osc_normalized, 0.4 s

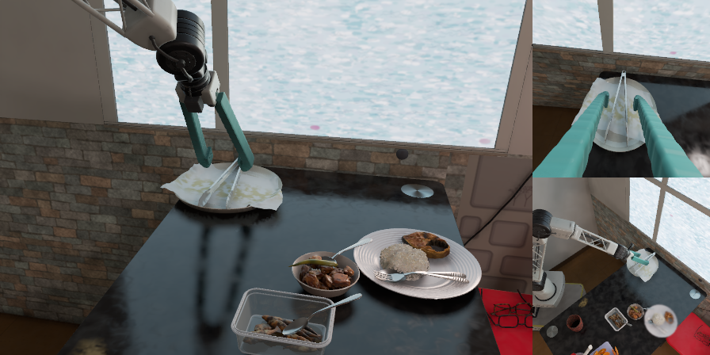R 963 230 852, 44 41 -80, 68 -73 0, 80. Camera 391 -792 1324, 52 75 -41, 83 -56 1

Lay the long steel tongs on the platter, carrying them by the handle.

[-0.128, -0.119, 0.314, 0.000, 0.000, 0.000, 0.16]
